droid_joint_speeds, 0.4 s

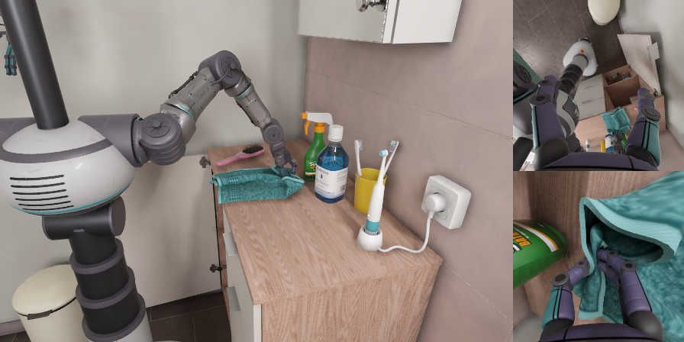R joints 127 27 -44 98 -132 12 -29, 247 -509 847, 9 -37 -93, -49 80 -36, 1, tips 0 -10 97, 8 3 97, -8 2 98. L joints 161 32 56 83 144 109 22, 262 170 1188, 0 0 -100, 94 -34 0, 83, tips 0 50 96, 8 -49 97, -8 -49 97. Torso joints 287. Camera -618 -322 1290, 90 -8 -43, -10 -100 -1

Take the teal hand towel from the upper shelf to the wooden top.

[0.00, 0.00, 0.00, 0.00, 0.00, 0.00, 0.00, 0.58, 0.000, -0.099, 0.049, 0.000, 0.099, 0.033, 0.000, 0.098, 0.033, 0.00, 0.00, 0.00, 0.00, 0.00, 0.00, 0.00, 0.00, 0.000, 0.000, 0.000, 0.000, 0.000, 0.000, 0.000, 0.000, 0.000, 0.000]
